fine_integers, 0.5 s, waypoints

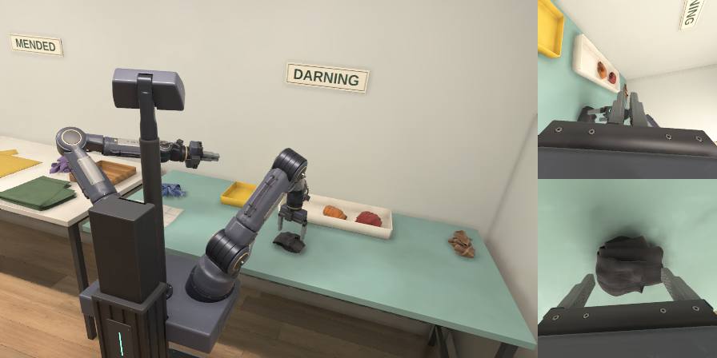R 468 -334 70, 0 0 -100, -34 -94 0, 104. L 470 27 356, 63 -76 -18, -15 -34 93, 8. Base. Camera -791 -537 861, 89 23 -40, 28 -96 8
46845,-33400,6987,-30927,5426,62,10386,47035,2682,35572,17798,3221,7437,756,0,0,0

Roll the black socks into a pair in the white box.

46899,-33168,2407,-30922,5420,45,10950,47035,2681,35571,17791,3220,7436,878,2,-7,0
